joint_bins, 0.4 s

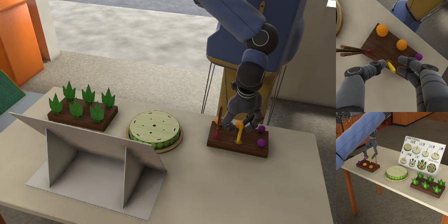R joints 118 -3 -119 91 -62 44 46, 656 187 904, -28 -5 -96, -70 69 18, 29, tips 0 -27 177, 15 25 178, -15 25 178. Torso joints 566. Base. Camera 1451 359 1542, -69 -41 -60, -52 85 2

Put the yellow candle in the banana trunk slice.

119 126 124 127 132 119 129 50 128 128 128 128 128 128 128 128 128 128 128 128 128
